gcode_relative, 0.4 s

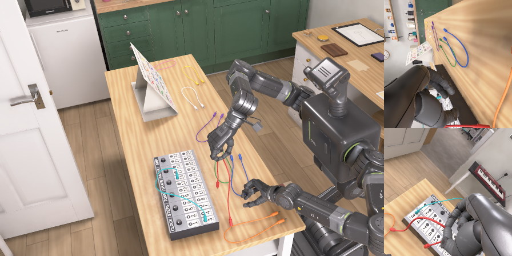R 545 35 288, 0 0 -100, 99 17 0, 0, tips 17 40 107, 19 51 108, 7 45 63, -11 43 56, -22 42 51. L 471 91 94, 70 -26 -66, 34 94 0, 25, tips 15 -27 125, 24 -66 126, 6 -67 126, -10 -40 66, -21 -39 60. Base. Camera 887 928 1213, -20 -75 -63, -95 31 -6

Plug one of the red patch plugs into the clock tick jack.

T1 G91 G1 X0.0 Y0.0 Z0.0 A0.0 B0.0 C0.0 S0.5
T2 G91 G1 X0.0 Y0.0 Z0.0 A0.0 B0.0 C0.0 S25.1
